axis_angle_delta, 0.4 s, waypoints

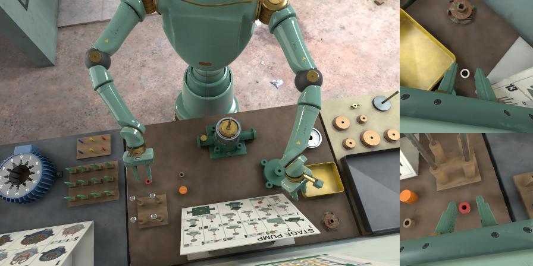R 721 -181 57, 68 18 -71, 27 -96 1, 38. L 705 442 59, 37 39 -84, 71 -70 -1, 34. Base. Camera 885 91 1078, -35 -7 -93, -13 99 -2

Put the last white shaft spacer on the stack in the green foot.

right position: 0.0 0.0 0.0
left position: 0.4 -0.2 -4.1; rotation: -0.17 -0.98 -0.10 0.6
base: 0.0 0.0 0.0
